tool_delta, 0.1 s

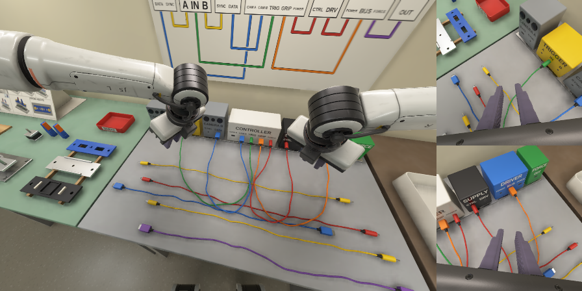R 266 368 276, 38 87 32, 64 0 -77, 25. L -147 367 351, -38 87 32, 64 0 77, 25. Base. Head 0 48. Camera 499, 0 74 67, 100 0 0

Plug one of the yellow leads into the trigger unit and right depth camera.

R500502501499500501500 L501499502501500499500 B500500500 E500500
